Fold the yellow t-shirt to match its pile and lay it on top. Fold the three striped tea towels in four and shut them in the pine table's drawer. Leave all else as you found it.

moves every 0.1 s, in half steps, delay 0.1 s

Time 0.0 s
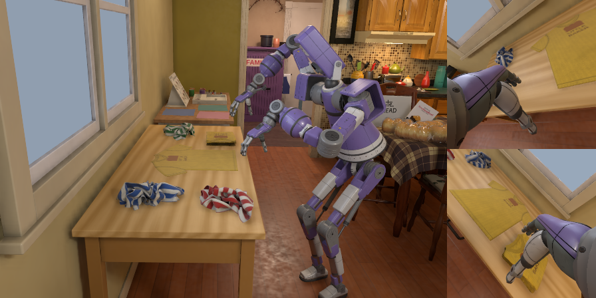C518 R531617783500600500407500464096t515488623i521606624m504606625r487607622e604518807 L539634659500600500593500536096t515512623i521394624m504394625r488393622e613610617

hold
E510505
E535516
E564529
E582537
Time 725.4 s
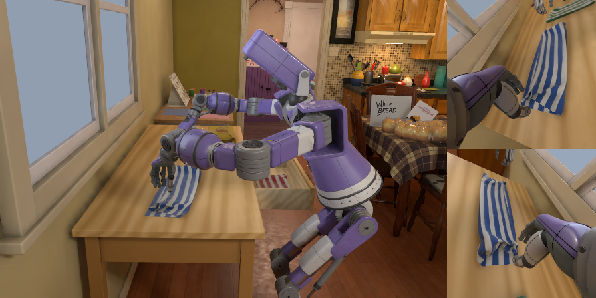C518 R459636684500600500433500426042t515519624i521575625m504577625r487574622e546593711 L451636556501600500562500422041t515480624i521425625m504424625r487425622e522586490

R484512494498536500500t500504500i500495500m500495500r500497500 L480512510500466502500t500497500m500501500r500503500
R482512494500536502500m500495500e506494504 L480512510500464500500t500492498i500505499m500503499
R482514494500538502500t500503500i500496500m500495500r500497500 L480514510500466500500t500498500i500503500m500505500r500503500
R484514494500538500500t500503500i500499500m501500500 L482514508500468500500t500498500i500502500m500502500
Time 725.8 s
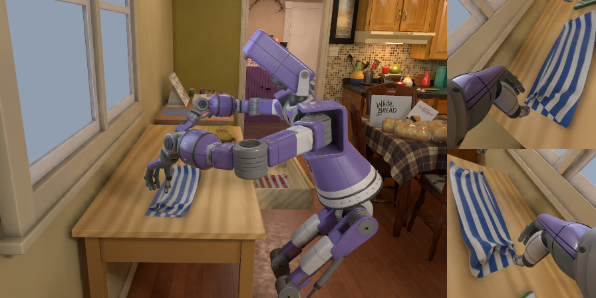C518 R455638683499600500416499446033t515523624i521570625m504571625r487571622e547592712 L447638558500600500579500439031t515474623i521430625m504427625r487428622e521586492

R484518494500538500500t500508499i500497500m500499500r500498500 L482516508500468500500t500502501r500502500
R482518494500538500500t500501500i500500501 L482516510500468500500m501500500
R482520496500538500500t500504499i500497500m500497500r500498500 L482518510500468500500t501495499i500503499m500503499r500501500e484504520
R482522496500538500500t500499500m500498500 L484520510500468500500t500499500i501500500m500501500r500501500e484502520
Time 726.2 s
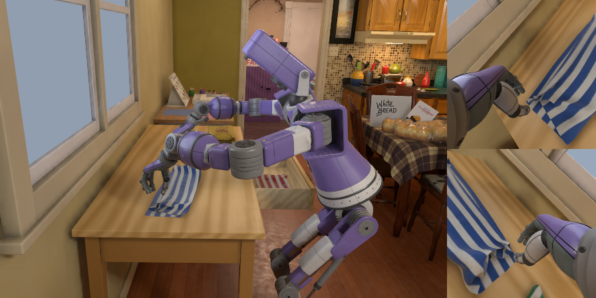C518 R452642682500600500405500470027t515527624i521569626m504570625r487569622e546593711 L444642560500600501591500458031t515475624i521430625m504428625r487430622e518587496

R482526494500538500500t500501500i500497499m500499500r500498500 L484520508500468500500t500495499i500502500m500501500r500501500
R484528494500538500500t500506499i500495499m500499499 L484522510500468500500t500501501i500500501m500501501r500501500
R484526496500538500500t500499500i500500501m500499500r500499500 L484522508500470500500t500499500m500501500r500501500
R486522496500532500500t500503500i500498500m500498500 L488518508500476500500t500494499i500503499m500502499
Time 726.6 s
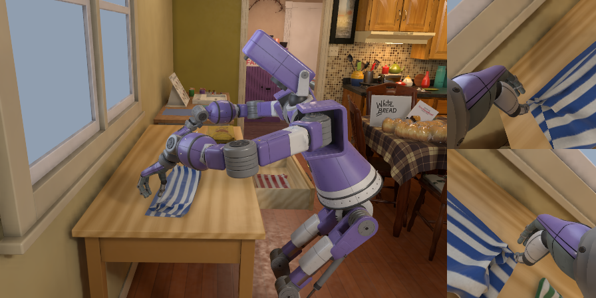C518 R449647681500600500400500494021t515530623i521565625m504568625r487567622e544595710 L441646562500600501597500477027t515473624i521431625m504430625r487431622e515589499

R490516498500522500500t500497501i500501501m500499501 L492512506500482502500t500499500i500501500m500501500
R496510498500512502500t500501500i500498499 Lt500502500m500502500
Rt500498501i500501500m500498500 L500504500t500505501
R500500500 Lm500501500
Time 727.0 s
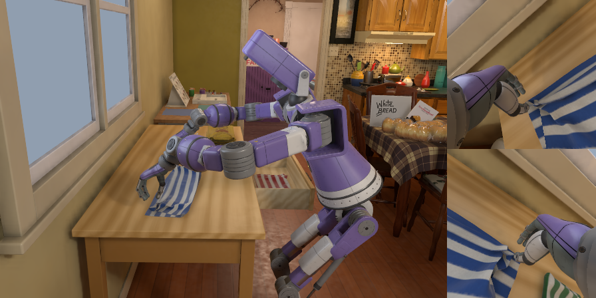C518 R447650680499600500400499508021t515529624i521564625m504567625r487567622e541598708 L439648563500600501599500488026t515473624i521432625m504432625r487431622e513591502

Rm500499500
hold
R500506500500500498500 L500506500
R502514500 L500514500
R502526498 L500524500
